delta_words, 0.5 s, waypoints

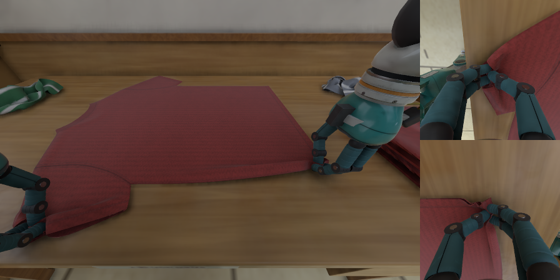R 231 232 184, -1 100 0, 2 0 -100, 0, tips 0 -8 144, 12 3 146, -12 5 145. L -265 233 74, 1 100 -1, 0 1 100, 0, tips 0 5 142, 12 -6 145, -12 -5 145. Base. Head 0 42. Camera 1049, 0 67 74, 100 0 0

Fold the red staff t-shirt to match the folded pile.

R right 1 up 11 tipaway 0t500523486i500481489m500484492 L up 32 away 6t500483490i500517492m500516493 B500500500
